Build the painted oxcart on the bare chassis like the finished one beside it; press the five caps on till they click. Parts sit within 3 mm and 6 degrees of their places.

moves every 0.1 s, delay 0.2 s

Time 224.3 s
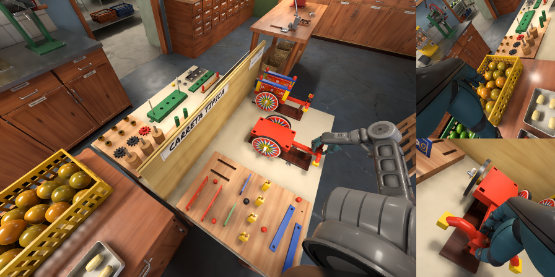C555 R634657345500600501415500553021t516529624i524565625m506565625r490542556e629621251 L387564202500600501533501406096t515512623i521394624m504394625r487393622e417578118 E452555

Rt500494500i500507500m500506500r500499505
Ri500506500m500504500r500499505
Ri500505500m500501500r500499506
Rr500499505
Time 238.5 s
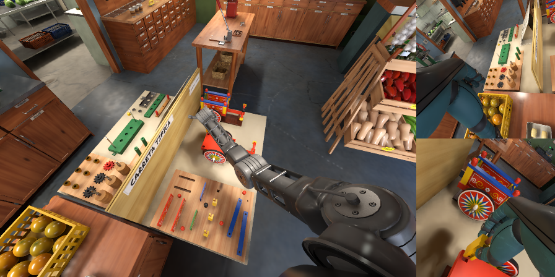C555 R503686410500600501530499595015t515530624i523560625m506560625r490542556e541629307 L387564202500600501533501406096t515512623i521394624m504394625r487393622e417578118 E452555

R501501500499500500500
R502503499499499501500
R502504500499499501500
R502505499
R500505500
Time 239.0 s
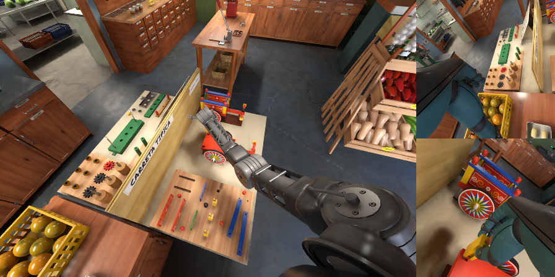C555 R504687410499600500529500596015t515530624i523560625m506560625r490542556e542629306 L387564202500600501533501406096t515512623i521394624m504394625r487393622e417578118 E452555

R500506500
R500506500
R500505500
R500506500
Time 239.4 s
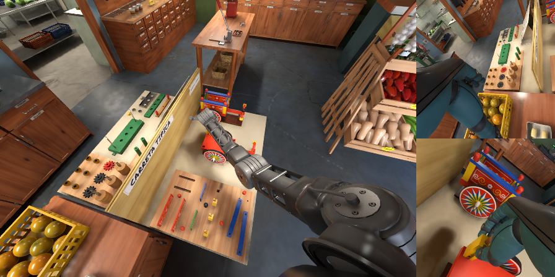C555 R504689409499600499529501596015t515530624i523560625m506560625r490542556e542629307 L387564201500600501533501406096t515512623i521394624m504394625r487393622e417578118 E452555

R500505500
R500505500
R500506500
R500504500
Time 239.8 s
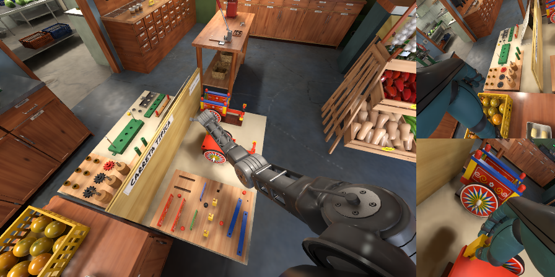C555 R504692409499600499529501596015t515530624i523560625m506560625r490542556e542628307 L387564202500600501533501406096t515512623i521394624m504394625r487393622e417578118 E452555

hold
hold
R500500500
hold
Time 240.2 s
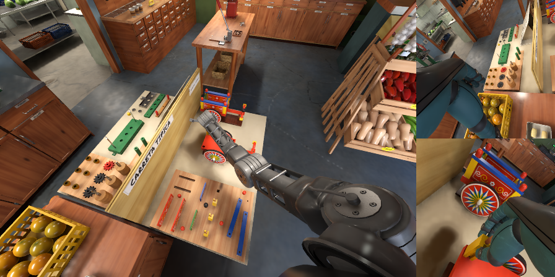C555 R504693409499600499529501596015t515530624i523560625m506560625r490542556e542628307 L387564202500600501533501406096t515512623i521394624m504394625r487393622e417578118 E452555

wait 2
Rt503523492i498488496m499489496r500501500
R500501500t501508498i499496499m500496499
R500502500t500499500i500501500m500501500r500499500
Rt500497500i500503500m500503500r500499500
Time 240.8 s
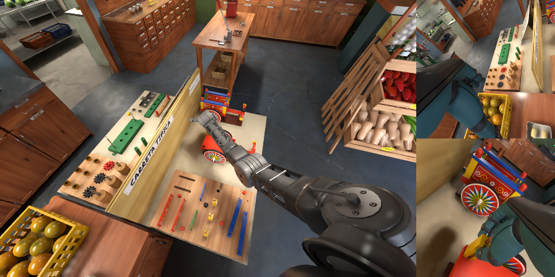C555 R504693410499600499529501596015t515530624i523560625m506561625r490543556e541628307 L387564202500600501533501406096t515512623i521394624m504394625r487393622e417578118 E452555

Rt500496500i500505500m500505500
Rt500485499i500518499m500518499r500499504
Rt500487500i500515500m500515500r500499506
Rt500492500m500510500r500500507
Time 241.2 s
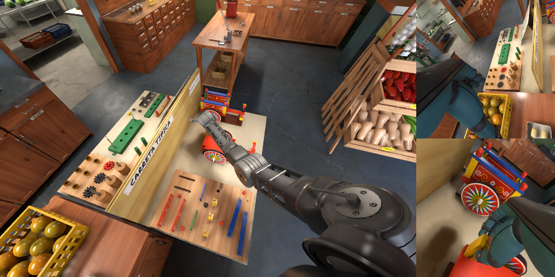C555 R504693410499600499529501596029t515524624i523568625m506568625r490542556e541628308 L387564202500600501533501406096t515512623i521394624m504394625r487393622e417578118 E452555

Ri500502500r500499506
Rr500499504
Rr500499503
hold
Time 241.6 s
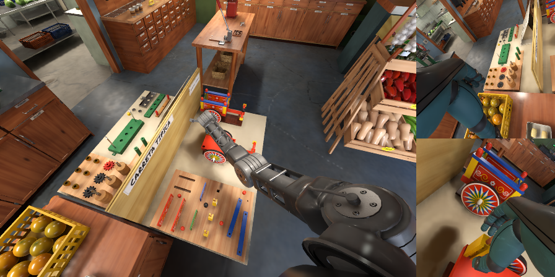C555 R504693410499600499529501596047t515515624i523578625m506578625r490540565e541628308 L387564202500600501533501406096t515512623i521394624m504394625r487393622e417578118 E452555

R500498500
R500486500
R500473498
R501466488
R502467475e517519482
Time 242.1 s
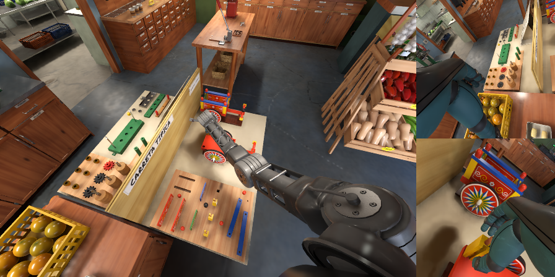C555 R504689409499600499529501596047t515515624i523577625m506578625r490540566e542629306 L387564201500600501533501406096t515512623i521394624m504394625r487393622e417578118 E452555

R503479458e528525476
R504491446e534527470
R504500438499501500500e534524466
R504501438e534519468
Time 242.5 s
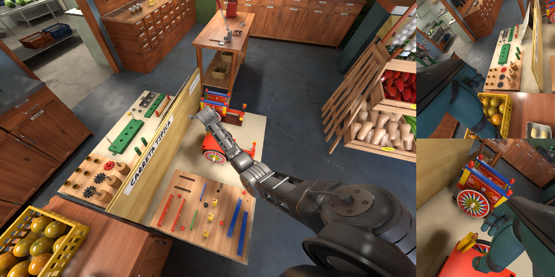C555 R505677396499600500529500596047t515515624i523577625m506578625r490540566e553639296 L387564202500600501533501405096t515512623i521394624m504394625r487393622e417578118 E452555

R504501438e531516467
R505501438e531512470
R504501438e530508472
R504501439e526507470
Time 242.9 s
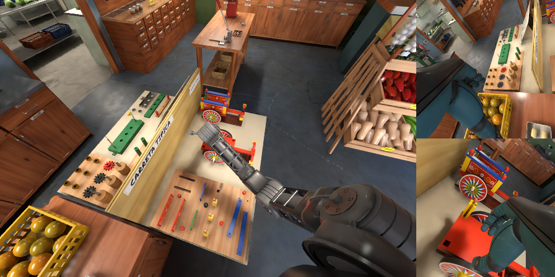C555 R506677373499600500530500595047t515515624i523577625m506578625r490540566e563645285 L387564202500600501533501406096t515512623i521394624m504394625r487393622e417578118 E452555

R504503439499500499500e524505469
R504506439e527501475
R504510440e526500476
R504516442e522500471
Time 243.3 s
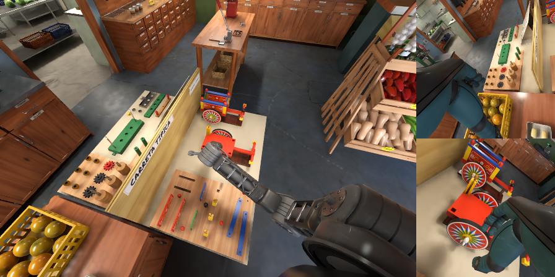C555 R508678346499600500530500595047t515515624i523577625m506578625r490540566e575649272 L387564201500600501533501406096t515512623i521394624m504394625r487393622e417578118 E452555

R503523444e520498472
R503528447500501500500e520495479
R504531452e518495485
R503532458e513496485
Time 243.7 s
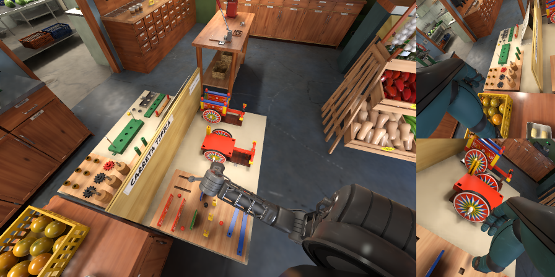C555 R510686318500600500530501595047t515515624i523577625m506578625r490540566e588647258 L387563201500600501533501406096t515512623i521394624m504394625r487393622e417577118 E452555

R502530472e506498488
R501525486
R500515495
R500505499
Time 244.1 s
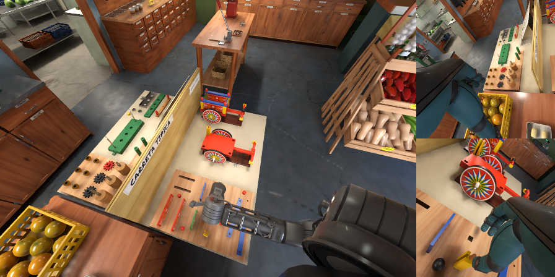C555 R511698303500600500531500595047t515515624i523577625m506578625r490540566e592646254 L387564201500600501533501406096t515512623i521394624m504394625r487393622e417577118 E452555

hold
hold
hold
hold
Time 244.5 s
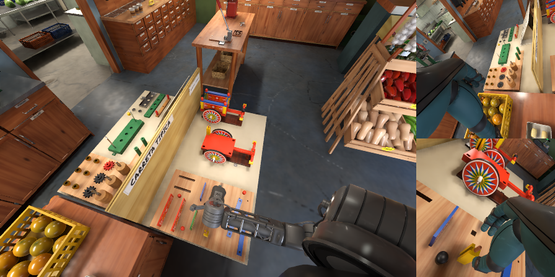C555 R511702302500600500531501595047t515515624i523577625m506578625r490540566e592646253 L387563202500600501533501406096t515512623i521394624m504394625r487393622e417577118 E452555

R501507500500499499500t500505500i500496500m500495500
R503515499
R502520499t500505500i500496500m500495500
R501522500t500504500i500496500m500495500
R500518500t500504500i500496500m500495500
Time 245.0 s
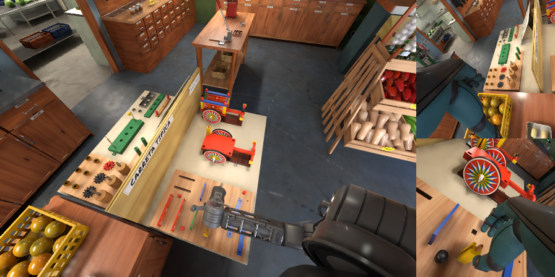C555 R512705302501600500530500596041t515519624i523575625m506574625r490540566e592646253 L387564202500600501533501406096t515512623i521394624m504394625r487393622e417577118 E452555

R500513500t500504500i500496500m500495500
R500508500t500504500i500496500m500495500
R500504500t500504500i500496500m500495500
R500502500t500504500i500496500m500495500
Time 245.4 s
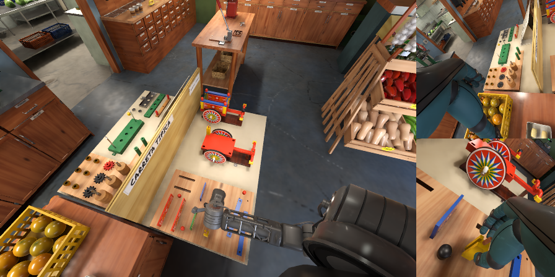C555 R512713302501600499530500595031t515523624i523570625m506568625r490540566e591646253 L387564202500600501533501406096t515512623i521394624m504394625r487393622e417577118 E452555

Rt500504500i500496500m500495500
Rt500504500i500496500m500495500
Rt499500500i500496500m500499500
Ri500496500
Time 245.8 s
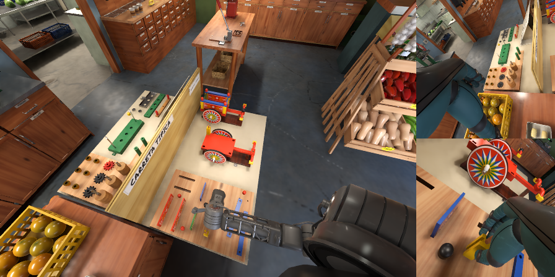C555 R512714302500600500530500596022t515527624i523565625m506563626r490540566e591647253 L387564202500600501533501406096t515512623i521394624m504394625r487393622e417577118 E452555

hold
Rt501514497i500496499m500493498r500500499
Rt503526492i499492497m499487495r500500497
Rt504533487i498487495m499484493
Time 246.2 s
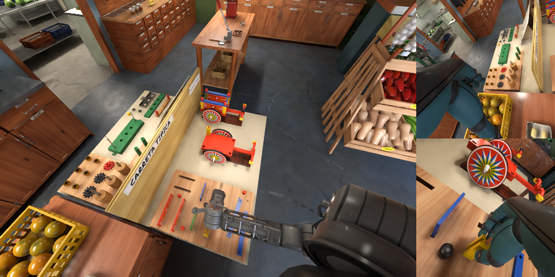C555 R512714302500600500530500596020t515526625i523561626m506562626r490540566e591647253 L387564202500600501533501406096t515512623i521394624m504394625r487393622e417577118 E452555

Ri498486494m499484492r500500497
Ri498485494m499483491r500500497
Rr500500497
Rm499483492r500500497
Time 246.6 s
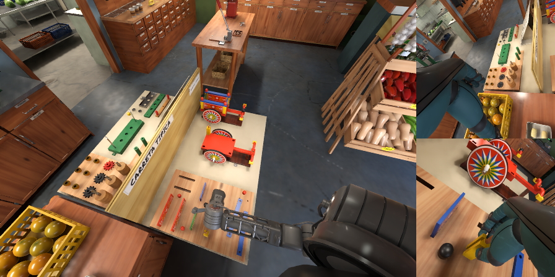C555 R512714302501600500530500596016t515530624i524562625m506561626r490540563e591647253 L387564202500600501533501406096t515512623i521394624m504394625r487393622e417577118 E452555

R500498500
R500486500r500501497
R501473503500498500500e508497505
R506468518500492500500e518494517
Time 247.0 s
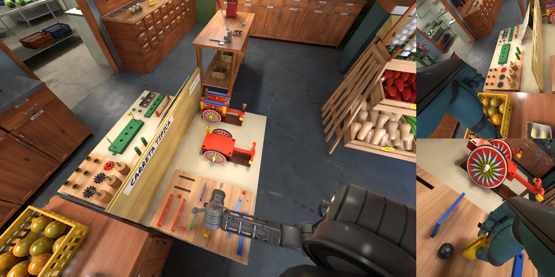C555 R512713302501600499530500596016t515530624i524561625m506561626r490540559e591646252 L387564202500600501533501406096t515512623i521394624m504394625r487393622e417577118 E452555

R512469534500485500500r500501499e526490528
R516473546500480500500e533485536
R518477551500478500500e536478542
R519479554500475500500r499501499e537471546
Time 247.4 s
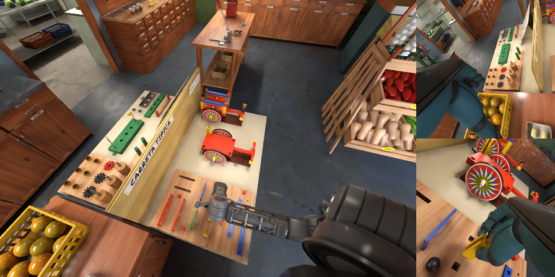C555 R515701309501600500518500598016t515530624i524561625m506561626r490541557e598644259 L387564202500600501533501406096t515512623i521394624m504394625r487393622e417578118 E452555

R519480554500473500500e537463548
R519480553500472500500e536455549
R519480554500471501500e532447550
R519482554500471501500e525441550
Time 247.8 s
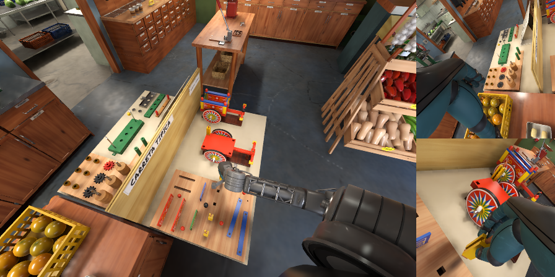C555 R524691335501600500476500597016t515530624i524561625m506561626r489543556e617627284 L387564202500600501533501406096t515512623i521394624m504394625r487393622e417578118 E452555

R519485553500471500500e516435551
R517488550500474500500e505434549
R515491547500476501500
R512495540499480501500
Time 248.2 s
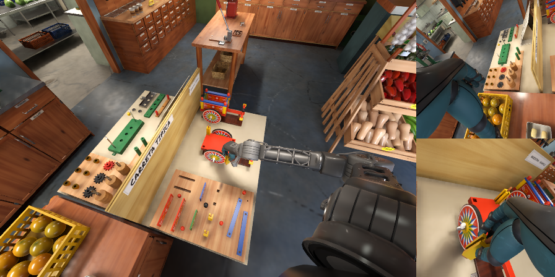C555 R531684355502600500441501581016t515530624i524561625m506561626r489543556e624607301 L387564202500600501533501405096t515512623i521394624m504394625r487393622e417577118 E452555

R511497535500485501500
R511499530500488500500
R510500527500488500500
R509500529500487500500
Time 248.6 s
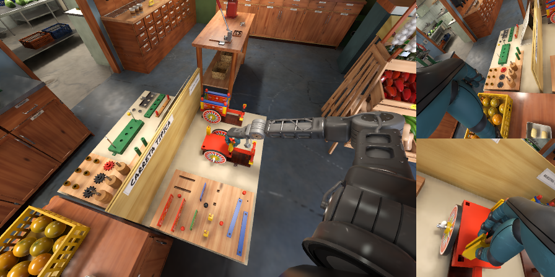C555 R537681373501600501419500559016t515530624i524561625m506561626r489543556e619584318 L387564202500600501533501406096t515512623i521394624m504394625r487393622e418577118 E452555

R511501535500486500500
R512501538500485500500
R509508529501487501500
R505516516501491500500
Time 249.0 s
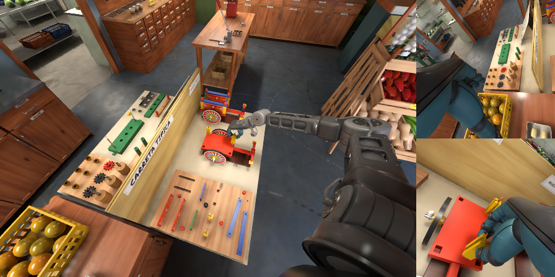C555 R542681389501600500409501541016t515530624i524561625m506561626r489543556e613598317 L387564202500600501533501406096t515512623i521394624m504394625r487393622e417577118 E452555

R503514506500495499500
hold
R501500501501500500500t505530487i497485494m499482491r500501500
hold
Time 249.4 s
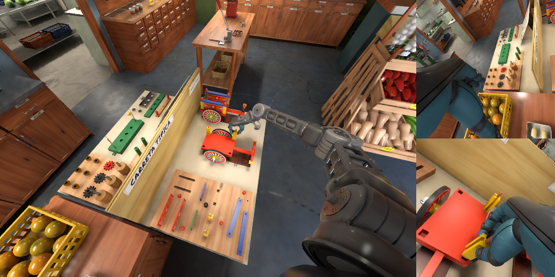C555 R544686396501600500405500530016t515530624i524561625m506561626r489543556e607606317 L387564201500600501533501406096t515512623i521394624m504394625r487393622e418577118 E452555

hold
hold
hold
R500501501500499500500t502531488m498484492
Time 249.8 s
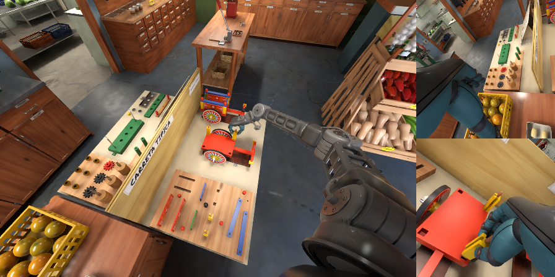C555 R544686396500600501405500530016t517530624i524561625m508560626r489543556e607606317 L387564202500600501533501406096t515512623i521394624m504394625r487393622e418577118 E452555

R500503502501495499500
R499505501502493499500
R499505501
R500505500
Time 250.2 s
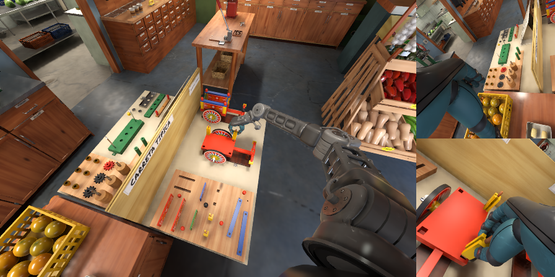C555 R544687396501600502403501526016t517530624i524561625m508560626r489544556e605608318 L387564202500600501533501406096t515512623i521394624m504394625r487393622e417577118 E452555

R500505500
R500507500500500499500
R500506500
R500505500
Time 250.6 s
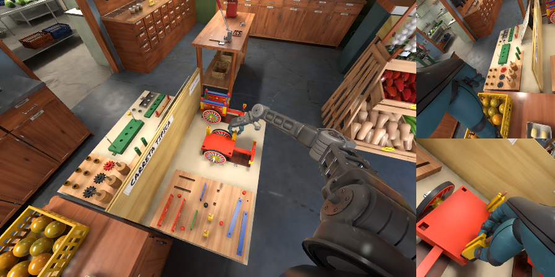C555 R544689397502600503403501524016t517530624i524561625m508560625r489544556e604609318 L387564202500600501533501406096t515512623i521394624m504394625r487393622e417577118 E452555

R500505500
R499506500
R500506500
R500505500
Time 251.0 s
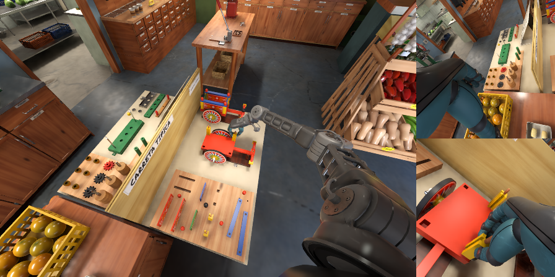C555 R544692397502600503403501524016t517530624i524561625m508560625r489544556e602610317 L387564202500600501533501406096t515512623i521394624m504394625r487393622e417577118 E452555

Rt501531488
R500500499
hold
hold
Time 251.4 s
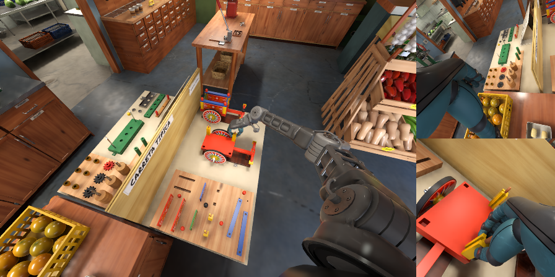C555 R544693397502600503403501524016t517530624i524561625m508560625r489544556e602611317 L387564202500600501533501406096t515512623i521394624m504394625r487393622e418577118 E452555

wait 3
Rt501524491i498489496m498487494
Rt500508498i499496499m499496498
Rt500499500i500501500m500501500
Rt500497500i500503500m501503500
R501500500t500495500i500505500m501505500
Rt499485499i500518500m500519499r500498504
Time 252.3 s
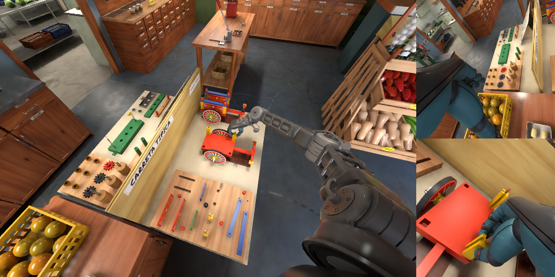C555 R544693397502600503403501524018t517528625i524562625m508561626r489544556e602611317 L387564202500600501533501406096t515512623i521394624m504394625r487393622e417577118 E452555

Rt499488499i500514500m499516499r501497506
Rt499493500i500509500m498511500r501497507
Rm498502500r500499505
Rr500500504
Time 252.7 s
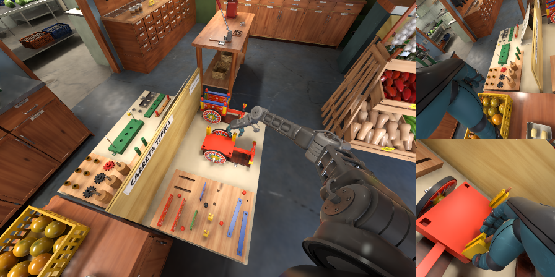C555 R545693397502600503403501524047t516515624i524578625m508578625r490541560e602611317 L387564202500600501533501406096t515512623i521394624m504394625r487393622e417577118 E452555

hold
Rr500500502
R500498500
R499486499500499500500
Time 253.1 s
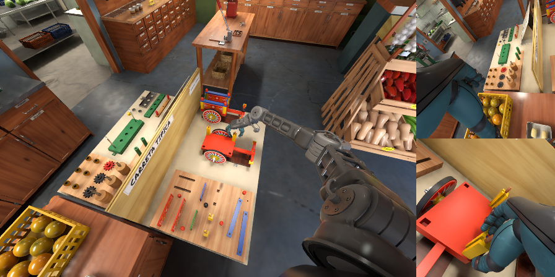C555 R545693397502600503403501524048t515515625i524578625m506578625r490540565e602611317 L387564202500600501533501406096t515512623i521394624m504394625r487393622e417577118 E452555

R498475495500497500500
R493480478500492500500
R486492457499487501500
R482502445499484501500
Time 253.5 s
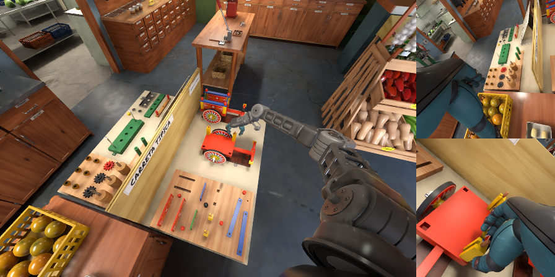C555 R544686395502600504402501520048t515515625i524578625m506578625r490540566e608606317 L387564202500600501533501406096t515512623i521394624m504394625r487393622e417577118 E452555

R481505444500481501500
R481507443499479500500e509494496
R481507443499478500500
R481506444499477500500
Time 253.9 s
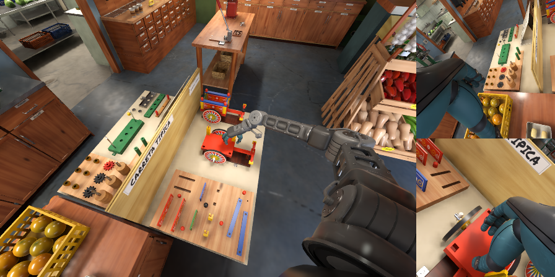C555 R537686375501600504400501498048t515515625i524578625m506578625r490540566e614603314 L387564202500600501533501406096t515512623i521394624m504394625r487393622e417577118 E452555

R480507442499476500500
R480507443499475501500
R481506443499475501500
R480506443499475500500
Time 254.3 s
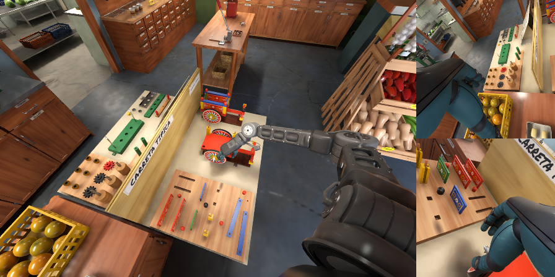C555 R527690346500600503408501460048t515515625i524578625m506578625r490540566e615604312 L387564202500600501533501406096t515512623i521394624m504394625r487393622e418577118 E452555

R480507443499475499500
R480507443499476500500
R480506443499477500500
R480506444499478500500
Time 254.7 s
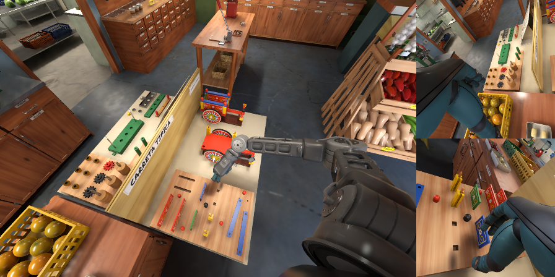C555 R520692324500600502426501432048t515515625i524578625m506578625r490540566e611610312 L387564202500600501533501406096t515512623i521394624m504394625r487393622e418577118 E452555

R480506444499479500500
R481507445499482499500
R483508450499485499500
R488513466500489500500
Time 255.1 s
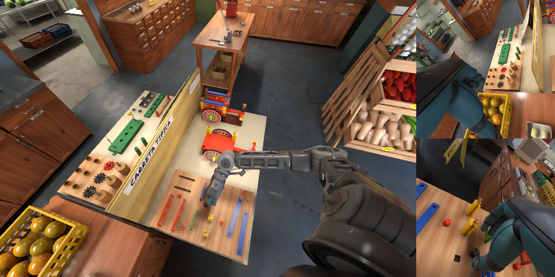C555 R511695300499600500453500412048t515515625i524578625m506578625r490540566e603620309 L387564202500600501533501406096t515512623i521394624m504394625r487393622e418577118 E452555

R494517482500493500500
R498512493
hold
hold
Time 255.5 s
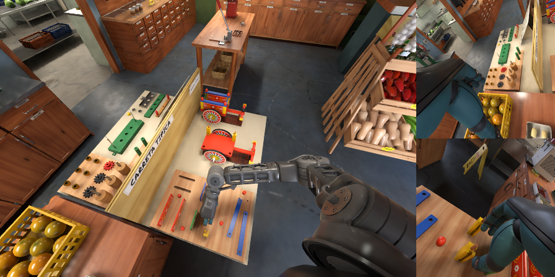C555 R506701284500600500469500405048t515515625i524578625m506578625r490540566e595628306 L387564201500600501533501406096t515512623i521394624m504394625r487393622e418577118 E452555

hold
R501507501t500505500i500495500m500495500
R502515502500500501500
R502520500t500505500i500495500m500495500
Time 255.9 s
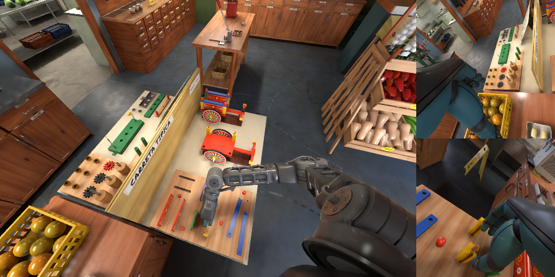C555 R506702284500600500470500405048t515515625i524578625m506578625r490540566e594629305 L387564202500600501533501406096t515512623i521394624m504394625r487393622e418577118 E452555

R501522500t500505500i500495500m500495500
R500519500i500495500m500495500
R500514500t499504500i500495500m500495500
R499508500t499505500i500495500m500495500
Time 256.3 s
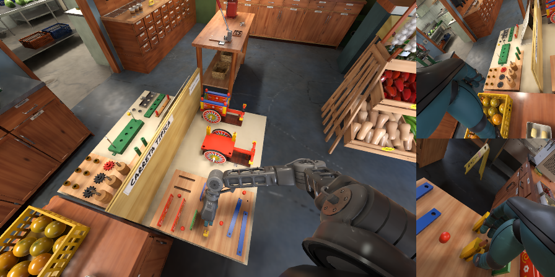C555 R506710284500600500470500405036t516521625i524572625m506572625r490540566e593631303 L387564202500600501533501406096t515512623i521394624m504394625r487393622e418577118 E452555

R500504500t500505500i500495500m500495500
Rt500505500i500495500m500495500
Rt500505500i500495500m500495500
R500500500t500505500i500495500m500495500
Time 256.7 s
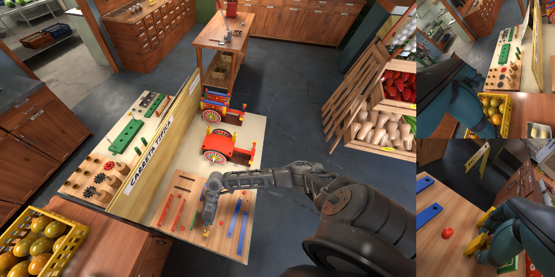C555 R506714284499600500470500405024t515526625i524565625m506566625r490540566e592632302 L387564202500600501533501406096t515512623i521394624m504394625r487393622e418577118 E452555

Rt500501500i500499500m500499500
Rt501513496i499495498m500495498r500500499
Rt502525491i498490496m500490495r500500497
R500498500t503532486i497485494m499486493
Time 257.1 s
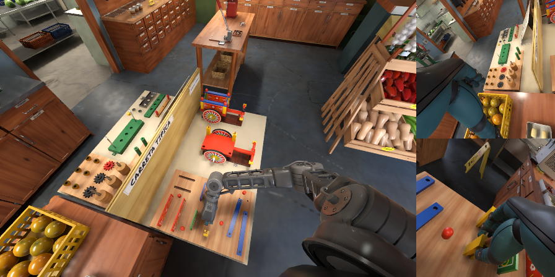C555 R506714284499600500470500405019t515528625i524562626m506562626r490540566e592632302 L387564202500600501533501406096t515512623i521394624m504394625r487393622e418577118 E452555

R500486500t503529487r500500497
R500472504500502500500t503529488i498483494m499485493r500500497
R498466520500508500500
R496466537500515500500r500500497
